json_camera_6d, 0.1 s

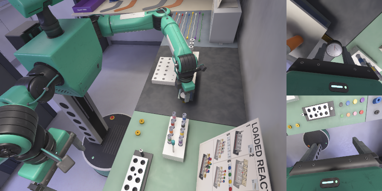R -201 198 443, 15 66 74, -28 74 -61, 110. L 212 1 839, 15 66 74, 21 71 -67, 49. Base. Camera 748, -15 -66 -74
{"right": {"position": [-0.201, 0.198, 0.443], "rotation": [0.948, 0.118, -0.295, -0.281, 0.743, -0.607], "gripper": 0.110}, "left": {"position": [0.212, 0.001, 0.839], "rotation": [0.967, -0.253, 0.031, 0.207, 0.709, -0.674], "gripper": 0.049}, "base": [0.000, 0.000, 0.000]}

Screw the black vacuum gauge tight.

{"right": {"position": [-0.201, 0.198, 0.443], "rotation": [0.948, 0.118, -0.295, -0.281, 0.744, -0.607], "gripper": 0.110}, "left": {"position": [0.213, 0.001, 0.838], "rotation": [0.965, 0.074, -0.253, -0.222, 0.745, -0.629], "gripper": 0.039}, "base": [0.000, 0.000, 0.000]}
